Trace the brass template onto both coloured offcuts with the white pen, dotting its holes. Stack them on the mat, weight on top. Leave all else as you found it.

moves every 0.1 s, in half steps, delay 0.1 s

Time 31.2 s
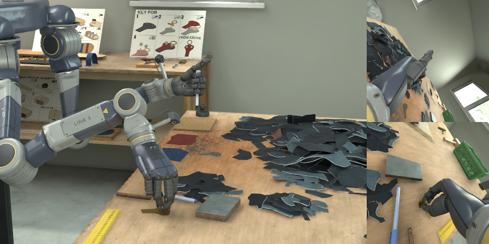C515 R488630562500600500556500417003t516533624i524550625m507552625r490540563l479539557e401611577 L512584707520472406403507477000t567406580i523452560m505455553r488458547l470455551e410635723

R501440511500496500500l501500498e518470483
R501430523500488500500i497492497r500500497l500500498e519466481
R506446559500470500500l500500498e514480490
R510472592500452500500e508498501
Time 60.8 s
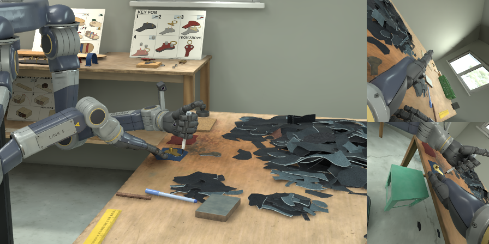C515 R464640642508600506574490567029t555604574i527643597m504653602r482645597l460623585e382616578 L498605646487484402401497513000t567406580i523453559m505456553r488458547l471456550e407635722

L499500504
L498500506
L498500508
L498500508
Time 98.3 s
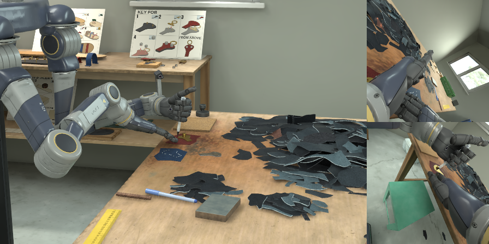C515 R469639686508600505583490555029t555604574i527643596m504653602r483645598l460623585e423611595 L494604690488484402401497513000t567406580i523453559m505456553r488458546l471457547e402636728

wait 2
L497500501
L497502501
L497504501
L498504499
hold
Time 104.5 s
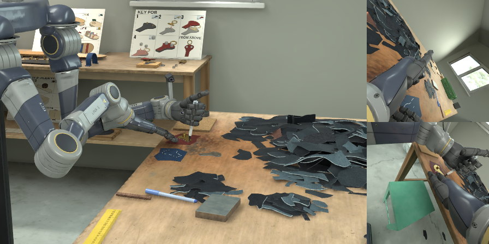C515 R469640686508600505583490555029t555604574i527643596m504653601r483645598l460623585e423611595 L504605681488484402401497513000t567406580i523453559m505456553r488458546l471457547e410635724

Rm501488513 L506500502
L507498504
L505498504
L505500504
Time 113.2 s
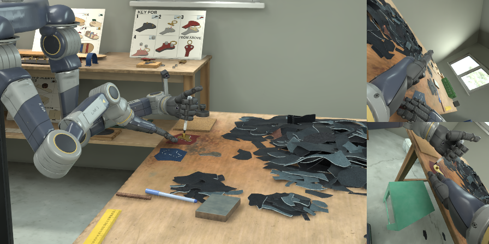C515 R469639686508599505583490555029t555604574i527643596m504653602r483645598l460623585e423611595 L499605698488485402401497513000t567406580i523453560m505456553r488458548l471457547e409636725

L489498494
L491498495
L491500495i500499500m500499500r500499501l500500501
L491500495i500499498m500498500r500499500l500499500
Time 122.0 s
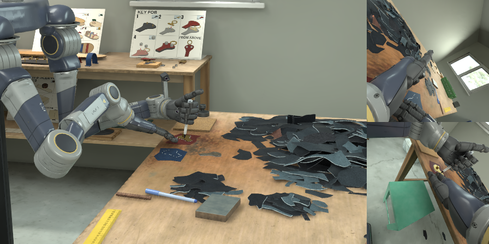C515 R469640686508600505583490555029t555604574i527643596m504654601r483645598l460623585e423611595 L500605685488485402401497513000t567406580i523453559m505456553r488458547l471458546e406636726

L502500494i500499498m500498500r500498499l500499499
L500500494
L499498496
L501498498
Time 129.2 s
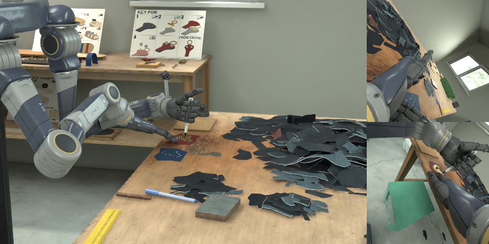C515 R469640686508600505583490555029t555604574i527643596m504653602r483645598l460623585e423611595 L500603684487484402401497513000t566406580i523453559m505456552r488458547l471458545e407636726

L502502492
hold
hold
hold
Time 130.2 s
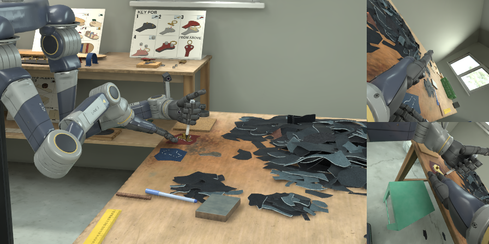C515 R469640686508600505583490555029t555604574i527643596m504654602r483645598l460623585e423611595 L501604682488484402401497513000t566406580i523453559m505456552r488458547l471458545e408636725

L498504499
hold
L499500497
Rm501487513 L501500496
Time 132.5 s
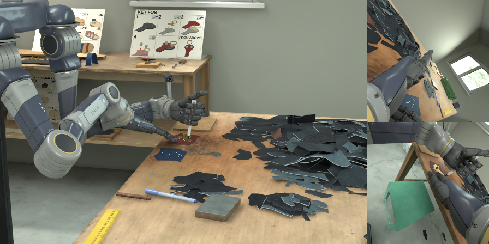C515 R469640686508600505583490555029t555604574i527643596m504653602r483645598l460623585e423611595 L502604680488484402401497513000t566406580i523453559m505456553r488458547l471458545e409636725

R507502504 L500492500
R508498507m500489510 L497488501
R508494507 L497486501
R507484504m500493505 L500482500
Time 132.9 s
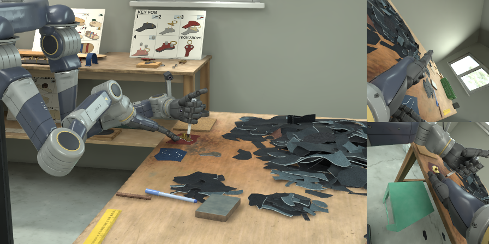C515 R471638687508600505583491555026t555604574i527643596m504648608r483645598l460623585e425610596 L502603680488484402401497513000t566406580i523453559m505456553r488458547l471458545e409636725

R505472504m500497503e531474508 L500476500
R501452503m499500500e535466507 L497474501
R499440502m500507494 L497478501
R497458501m500509491 L498486499500500500500
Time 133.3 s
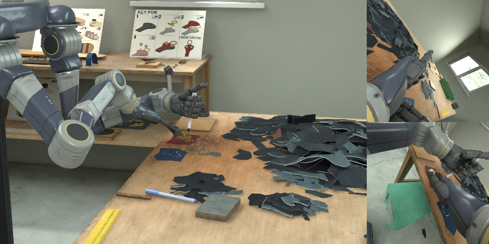C515 R472628687505600503583494555025t555604574i527643596m504645610r483645598l460623585e432604598 L503597681488484402401497513000t566406580i523453559m505456553r488458547l471458545e411635724

hold
Rm500505495
Rm500502498
Ri500500501
Rt511492505i499496506m500498503r500498501
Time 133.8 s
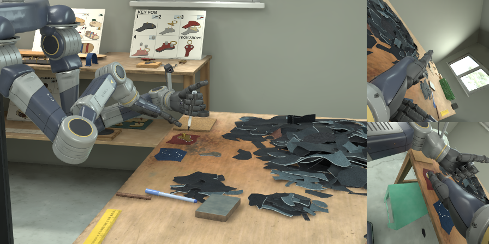C515 R472627687505600503583494555029t555604574i527643596m504654602r483645598l460623585e433603598 L503597680488484402401497513000t566406580i523453559m505456553r488458547l471458545e411635724

Rt523467521i499487514m501487512r501475518l501492507
Rt515437539i498471523m502470520r504425518l505461519
Rt481414545i498469521m502463519r507402483l515426503
Rt442412531i498479512m501467511r506422455l517427470
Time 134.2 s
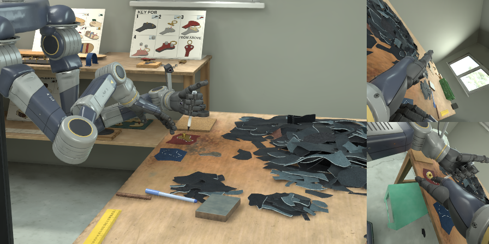C515 R472627687505600503583494555050t576564601i525624615m506633618r485596620l464600600e433603598 L503597680488484402401497513000t566406580i523453559m505456553r488458547l471458545e411635724

Rt445441513i499487506m500480504r504466453l508454458
Rt464468499r501494478l506488469
Rt487488497r500499493l504500492
Rt495495499r500501495l502500497
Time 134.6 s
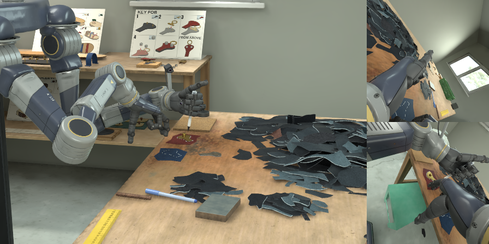C515 R472627687505600503583494555096t517489623i524606624m506607625r490539570l478539562e433603598 L503597680488484402401497513000t566406580i523453559m505456553r488458547l471458545e411635724

Rr500501496l501500498
Rr500500498
Rt500505501i500493501m500495500r500500499 L499498504
Rt500513501i500484501m500487500 L504494520498496499500
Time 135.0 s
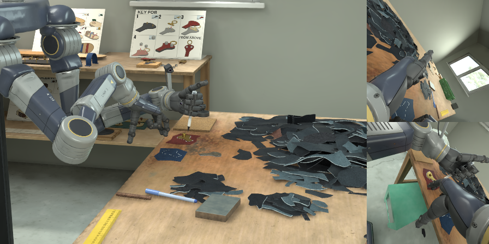C515 R472627687505600503583494555096t515487623i524605624m506607625r490540566l479539560e433603598 L503597680488484402401497513000t566406580i523453559m505456553r488458547l471458545e411635724

R502498501t500515502i500485501m500487501 L510490541499490497500
R513492506t500512501i500488500m500487500 L516488560499484497500
R527486515499500502500i500488500m500488500 L521484576497480497500e510496495
R543478523t500502498i500488500m500488500 L525482586496478494500
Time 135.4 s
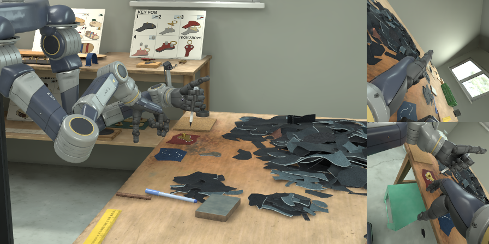C515 R474626688505600503583494555071t515504626i524588625m506591625r490540566l479539560e434603599 L506595691496483401400498504000t566406580i523453559m505456553r488458547l471458545e412635724

R556472529497500501500t500508499i500488500m500488500 L525482590496478494500
R567468533497500503500t500511500i500489500m500488500 L526482593496478494500
R573466534499500504500t500511500i500495500m500488500 L528480593496476494500
R567468533499500502500t500511500i500495500m500495500e536456543 L526480593495476496500
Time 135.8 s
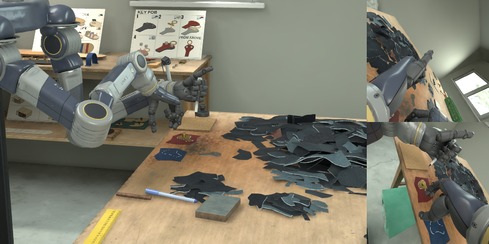C515 R487620695502600501583498556048t515512624i524573625m506576625r490540566l479539560e442595607 L512591711512480403401502487000t566406580i523453559m505456553r488458547l471458545e416634723

R558472529499500502500t500510500m500496500e529458539 L526480593495476496500
R547474524t500502499i500496499m500498499 L524480588497478495500
R538480519500500500500t500501500i500499500m500498500 L524480581497480495500
R529484514t500502500i500499500 L521484572495482496500
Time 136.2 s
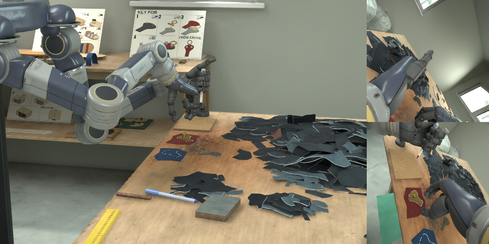C515 R499614701500600501583500556034t515520624i524569625m506570625r490540566l479539560e448587616 L518587731528477407405505470000t566406580i523453559m505456553r488458547l471458545e423632724

R520488509500500500500t500510499i499496500m500496499r500500498l500500498 L519486565497482497500
R510492503t500501500i499500500m500499500r500500501l501500500 L514488553499484497500
Rt500501500i500502500m500501500r500500501 L512488542499488497500
Rr500500501l500500501 L509490530499492497500
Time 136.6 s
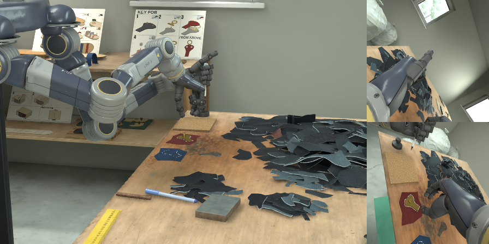C515 R503612703500600500583500556028t515525624i523567625m506568625r490540566l479539559e450584620 L523584745538474411409506459000t566406580i523453559m505456553r488458547l471458545e430630726

L505492523499494497500
L501496511498496499500
hold
hold
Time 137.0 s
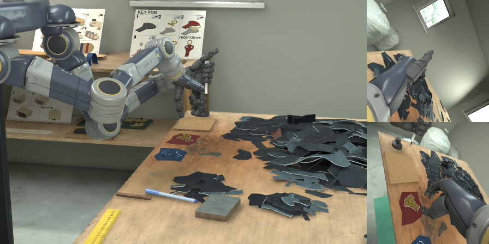C515 R503612703500600500583500556032t515524624i524570625m506570625r490540566l478539560e450584620 L524583749541473413411507455000t566406580i523453559m505456553r488458547l471458545e433629727

hold
hold
hold
L497498497
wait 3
R493514508500488500500t500501500
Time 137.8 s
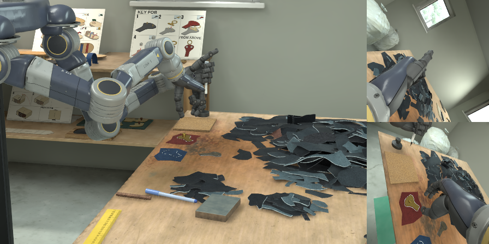C515 R503612703500600500583500556032t515524624i524570625m506570625r490540566l478539560e450584620 L524583749541472413411507455000t566406580i523453559m505456553r488458547l471458545e432629727

R488530517500476500500t500506499i500497499m500498499r500500499l501500499
R484540522500470500500t500503500i500497500m500497500r500501500l501500500 L499498497
R484542524500468500500t500503500i500499500m500498500r500501500
R487546519500474500500t501508498i500497499m500496499r500500498l500500498
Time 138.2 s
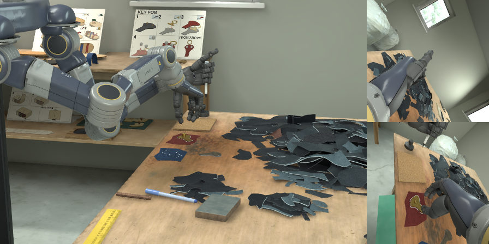C515 R501620708499600500570501572026t515527624i524568625m506568625r490541566l479539560e449588621 L524583749541473413411507455000t566406580i523453559m505456553r488458547l471458545e432629727

R492546512501484498500t499500500i500500501m501500500r500499500l499500500
R494540504t500505499i500497500m500497500r500500499l500500499
R496528499500498500500t499496501i500500501m500500501r500500501l500500501e496510499
R499514497t500502500i500498499m500499500e501500498
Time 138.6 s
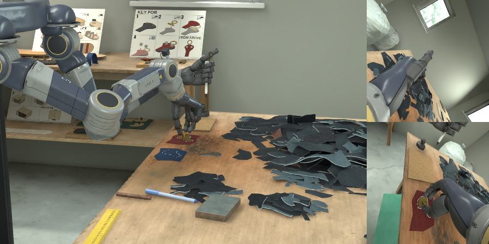C515 R500629710500600500564500577020t515531623i524566625m506566625r490540565l478539559e447592622 L524583749541473413411507455000t566406580i523453559m505456553r488458547l471458545e432629727

Rt500497501i500499500r500500501
R498498499i500499500
Ri500500501
Rt500503500i500497500m500497500
Rt500504500i500495500m500496501
Rt500504500i500494500
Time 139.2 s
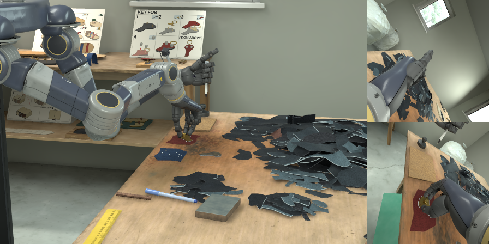C515 R500630710500600500564501577021t515529624i524565626m506565625r490540566l478539559e447592622 L524583749541472413411507455000t566406580i523453559m505456553r488458547l471458545e432629727

Rt500504500i500495500m500496500
Rt500504500i500495500m500494500
Ri500494500
Rt500504500i500495500m500495500
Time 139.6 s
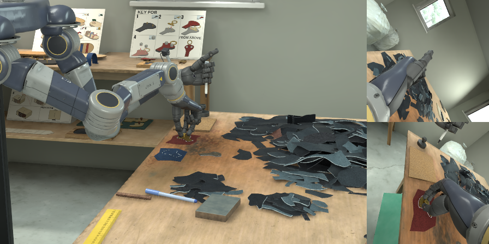C515 R500630710500600500564501577010t515534624i524558626m506560625r490540566l478539559e447592622 L524583749541472413411507455000t566406580i523453559m505456553r488458547l471458545e432629727

Rt500502500i500494500
Rt500504499i499498499m500498499
Rt501510496i499496497m500495497r500500498l501500498
Rt502517494i498494497m499492496r500500497
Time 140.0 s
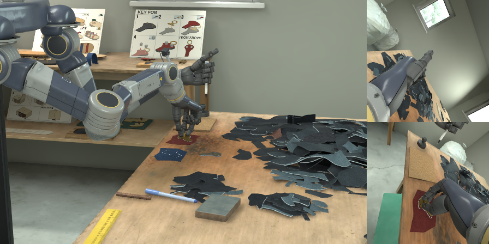C515 R500630710500600500564501577005t515535625i524554626m506556626r490540566l478539559e447592622 L524583749541472413411507455000t566406580i523453559m505456553r488458547l471458545e432629727

Ri498493497m499492496l501501497
R496496499i498492497r500500497
R498480499t501515495m500491496r500500497l501500498
R499462497l500500498
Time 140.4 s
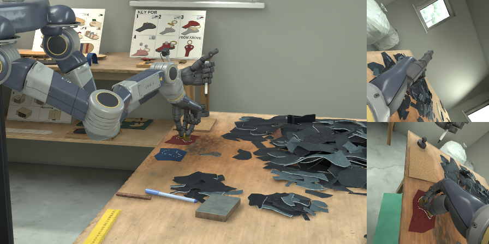C515 R500630710500600500564501577002t516538624i523554625m506556625r490540563l479540557e447592622 L524583749541472413411507455000t566406580i523453559m505456553r488458547l471458545e432629727

R496442492500502500500m500492496r500500497l500500498
R494432479500508500500
R493446445500520500500r500501497l500501498
R490472408500532500500e484502432
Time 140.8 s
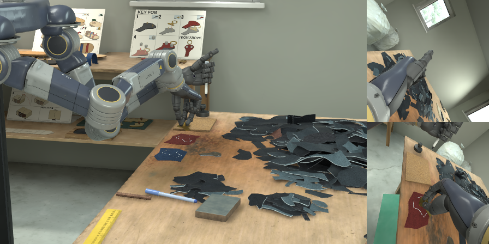C515 R499617706500600500567500574002t516538624i524554625m507556625r490540559l479540554e449587618 L524583749541472413411507455000t566406580i523453559m505456553r488458547l471458545e432629727

R489492393500538500500e473514422
R487500391500538500500r500501498l500501498e467518426
R487504393500538500500e463522433
R487504393499540502500e460520436
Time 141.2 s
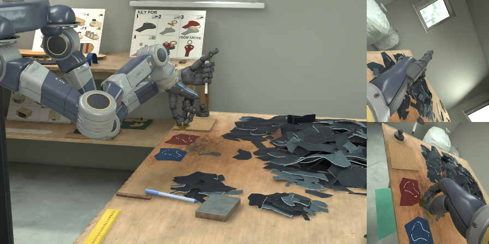C515 R498615686500600500583500555002t516538624i524554625m507556625r490541557l478541552e444590605 L524583749541473413411507456000t566406580i523453559m505456553r488458547l471458545e432629727

R487504391499540502500t500515494r499502499e458518442
R487504391498538499500e455518445
R487504393498538499500e453518451
R487504393499538502500e454516455
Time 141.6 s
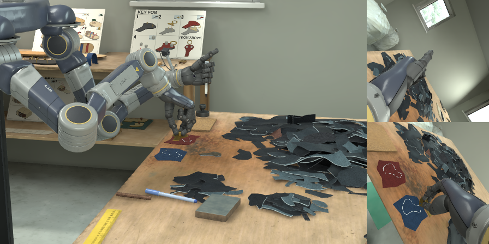C515 R496616660500600500597500525002t516538624i524554625m507556625r490543556l478542551e432596589 L524583749541473413411507456000t566406580i523453559m505456553r488458547l471458545e432629727

R487504393499540502500e454514460
R487502393500540500500e453512464
R489502393500538500500e452512467
R489504393497538501500e455510471
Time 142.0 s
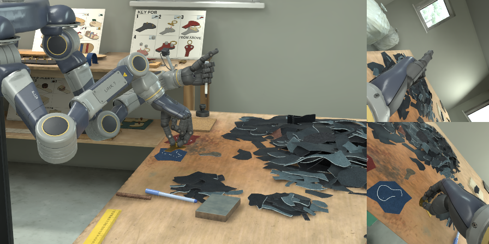C515 R494617639500600501600500499002t516538624i524554625m507556625r490543556l478542551e424598582 L524583749541473413411507456000t566406580i523453559m505456553r488458547l471458545e432629727

R487504393497538501500e458508474
R487502393500540500500e457508476
R487502393500540500500e460506481
R489502393498538499500e464502482
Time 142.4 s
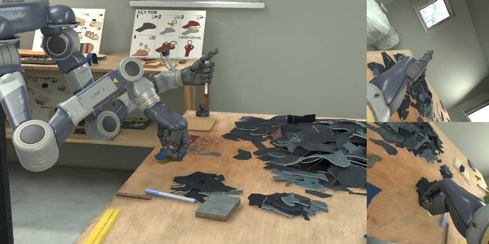C515 R492618612500600501594500466002t516538624i524554625m507556625r490543556l478542551e412601574 L524583749541473413411507456000t566406580i523453559m505456553r488458547l471458545e432629727

R489502393498538499500e467500485
R489502393500540500500e473500487
R488502395500538500500e477498488
R489502400499536502500e479496487
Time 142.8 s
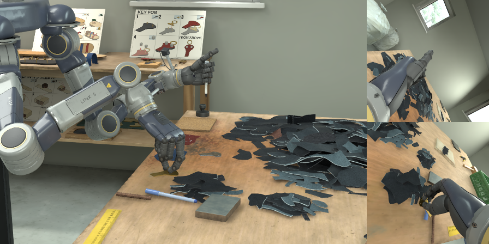C515 R490619592500600501582500443002t516538624i524554625m507556625r490543556l478542551e406601572 L524583749541473413411507456000t566406580i523453559m505456553r488458547l471458545e432629727

R489502410500532500500
R490502421498530499500
R492500434498524499500
R492498447498520499500
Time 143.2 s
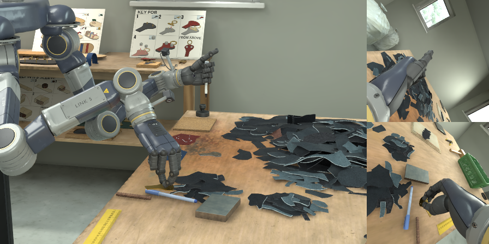C515 R489620572500600501565501424002t516538624i524554625m507556625r490543556l478542551e402601570 L524583749541473413411507456000t566406580i523453559m505456553r488458547l471458545e432629727

R494500460498516499500
R497500472500510500500
R497498484500506500500e500490494
R497498497e499492496
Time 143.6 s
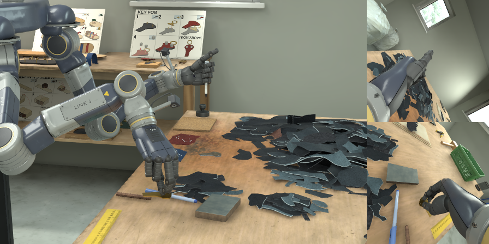C515 R488620562500600501556501417002t516538624i524554625m507556625r490543556l478542551e402600569 L524583749541473413411507455000t566406580i523453559m505456553r488458547l471458545e432629727

hold
hold
hold
R499498502
hold
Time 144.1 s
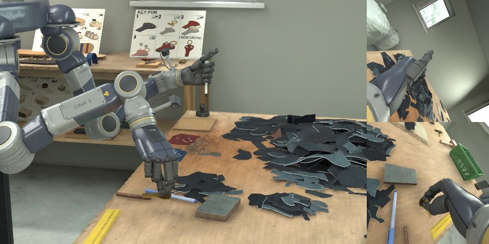C515 R488620561500600500555500416002t516538624i524554625m507556625r490543556l478542551e402599569 L524583749541473413411507455000t566406580i523453559m505456553r488458547l471458545e432629727

R501498504
hold
hold
hold
R497510501500490500500
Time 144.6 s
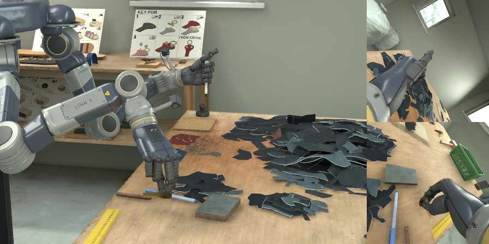C515 R488620562500600500555500416002t516538624i524554625m507556625r490543556l478542551e402599569 L524583749541473413411507455000t566406580i523453559m505456553r488458547l471458545e432629727

R497526501500482500500
R497536501500484500500
R497536501500490500500
R497528501
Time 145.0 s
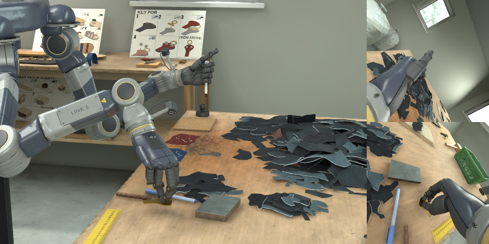C515 R488626562500600500563501422002t516538624i524554625m507556625r490543556l478542551e398603570 L524583749541473413411507456000t566406580i523453559m505456553r488458547l471458545e432629727

R497520501500498500500t499511496i499495498m499493497
R497510501t500504499i500498499m500498499
Rt500499500i500501500m500501500
Rt500498500i500502500m500502500
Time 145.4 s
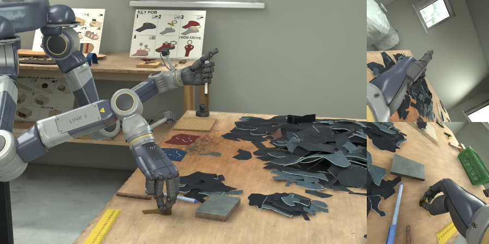C515 R488630562500600500564501424003t516537624i524554625m506556625r490543556l478542551e397605571 L524583749541473413411507455000t566406580i523453559m505456553r488458547l471458545e432629727

Rt500497500i500503500m500503500
Rt500496500i500504500m500504500
Rt500491500i500513500m500511500r500498504l501498502
Rt500493500i500510500m500508500r500499504l501497503
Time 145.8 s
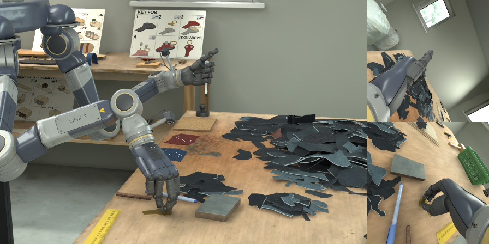C515 R488630562500600501564501423011t516533624i524558625m506560625r490543556l478542551e397605571 L524583749541473413411507455000t566406580i523453559m505456553r488458547l471458545e432629727

Rr500498507l500499504
Rr500500504l500499503
R498496499r500500504l500500502
R498482499r500500502l500500502
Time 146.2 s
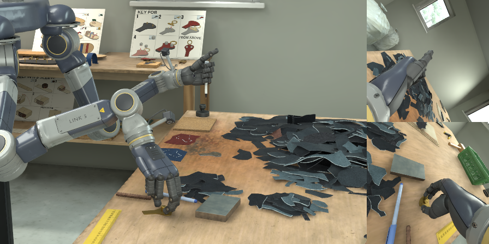C515 R488630562500600501564501423025t515527624i524567625m506567625r490541562l478539555e397604571 L524583749541473413411507455000t566406580i523453559m505456553r488458547l471458545e432629727

R498464499r500500502l501500502
R491450495r500500502e506474483
R482442490l501500502
R478446484r500499501
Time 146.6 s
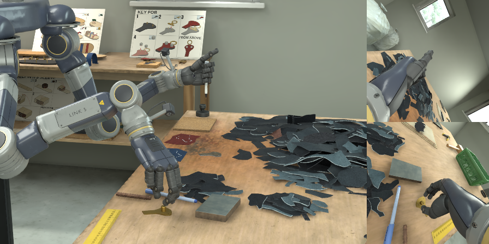C515 R487622561500600500564500423025t515527624i524567625m506567625r490541565l479539558e398600568 L524583749541473413411507455000t566406580i523453559m505456553r488458547l471458545e432629727

R478456484r500499501l500500502
R481468487
R484476491
R491488495
